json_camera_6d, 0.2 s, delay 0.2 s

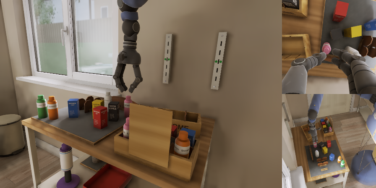R -64 -29 731, -8 96 26, -91 -18 38, 16, tips 0 -20 176, 15 19 178, -15 19 178. Base. Camera 300, 4 -97 -24
{"arm": {"position": [-0.064, -0.029, 0.731], "rotation": [-0.415, 0.202, -0.887, -0.906, -0.177, 0.384], "gripper": 0.016, "thumb": [0.000, -0.020, 0.176], "index": [0.015, 0.019, 0.178], "middle": [-0.015, 0.019, 0.178]}, "base": [0.000, 0.000, 0.000]}

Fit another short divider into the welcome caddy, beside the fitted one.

{"arm": {"position": [-0.154, -0.040, 0.765], "rotation": [-0.445, 0.194, -0.874, -0.892, -0.182, 0.414], "gripper": 0.016, "thumb": [0.000, -0.020, 0.176], "index": [0.015, 0.018, 0.178], "middle": [-0.015, 0.019, 0.178]}, "base": [0.000, 0.000, 0.000]}
